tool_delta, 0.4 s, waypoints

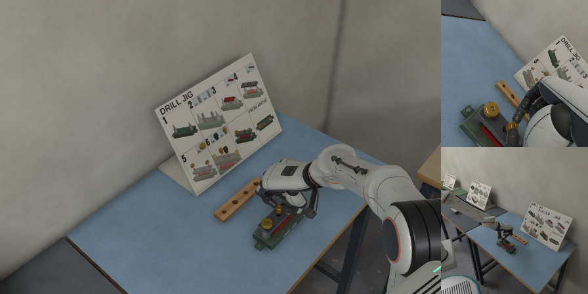R 127 996 841, 4 99 15, -84 -5 54, 3, tips 25 49 154, 26 82 156, 9 64 89, -14 60 80, -31 59 72. Base. Camera 1082, -3 67 74, 100 4 0

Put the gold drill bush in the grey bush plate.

R500501504502503500497t501509496i502491496m500500500r500501500l501500500 B500500500
